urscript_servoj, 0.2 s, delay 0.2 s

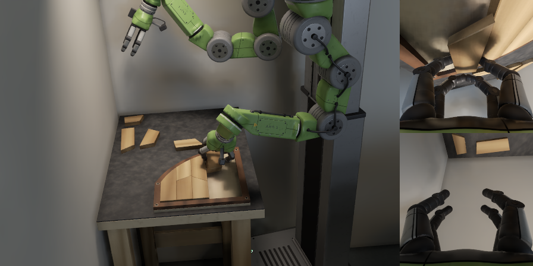R joints 19 -12 88 69 123 150 23, 534 -333 329, 51 -9 -85, 19 98 0, 60, tips 18 -38 147, 18 38 147, -18 38 147, -18 -38 147. L joints 0 -41 36 112 78 -121 -145, 324 47 43, 11 -60 -80, 95 -18 26, 43, tips 18 29 146, 18 -30 147, -18 -6 140, -18 5 139. Torso joints 749. Base. Camera 636 1415 910, -17 -86 -49, -97 23 -6
servoj([0.3307, -0.2074, 1.5338, 1.2039, 2.1426, 2.6236, 0.4008]) # right
rq_move(133) # right
set_thumb([0.018, -0.038, 0.147]) # right
set_index([0.018, 0.038, 0.147]) # right
set_middle([-0.018, 0.038, 0.147]) # right
set_ring([-0.018, -0.038, 0.147]) # right
servoj([-0.0003, -0.7069, 0.6314, 1.9468, 1.3681, -2.1086, -2.5389]) # left
rq_move(168) # left
set_thumb([0.018, 0.029, 0.146]) # left
set_index([0.018, -0.030, 0.147]) # left
set_middle([-0.018, -0.006, 0.140]) # left
set_ring([-0.018, 0.005, 0.139]) # left
set_torso([0.749])
set_base([0.000, 0.000, 0.0000])

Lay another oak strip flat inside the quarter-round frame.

rq_move(132) # right
servoj([-0.0067, -0.6935, 0.6387, 1.9353, 1.3691, -2.1129, -2.5255]) # left
rq_move(158) # left
set_thumb([0.018, 0.032, 0.147]) # left
set_index([0.018, -0.033, 0.147]) # left
set_middle([-0.018, -0.009, 0.141]) # left
set_ring([-0.018, 0.007, 0.140]) # left
